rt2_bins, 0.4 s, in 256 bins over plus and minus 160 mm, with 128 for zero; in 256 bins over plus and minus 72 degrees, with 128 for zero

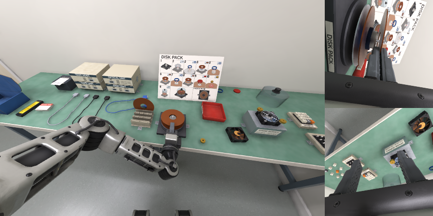R 235 -513 304, 26 -14 -96, 48 88 0, 64. L 442 -50 76, 99 -14 -9, 9 -2 100, 1. Base. Head 0 46. Camera 121 0 533, 70 0 -72, 0 -100 0

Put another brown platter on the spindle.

0 128 128 128 128 128 128 108 128 128 122 128 128 128 254 128 128 128 128 128
